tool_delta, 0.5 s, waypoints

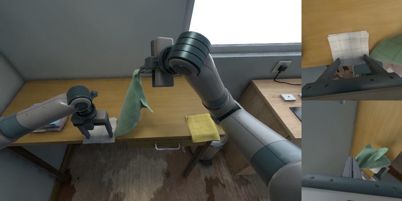R -24 333 439, -40 64 65, 4 73 -69, 2. L -241 633 334, 0 100 0, 100 0 6, 96. Base. Head -3 49. Camera 1489, 0 75 66, 100 0 0

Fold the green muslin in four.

R500500500500500500502 L510499449491497487490
